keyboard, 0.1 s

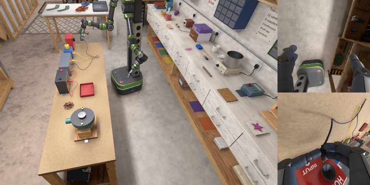R -704 1054 1999, -2 69 -73, 56 -59 -57, 6, tips 0 -14 127, 12 8 130, -12 11 130. L 13 1124 1388, -4 100 -8, -95 -7 -31, 126, tips 0 75 145, 12 -74 147, -12 -74 147. Base. Camera 1972, 3 70 71, 100 -5 0

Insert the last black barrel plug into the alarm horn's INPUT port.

R> a3 f6 s1 k2 e2 l6 x6
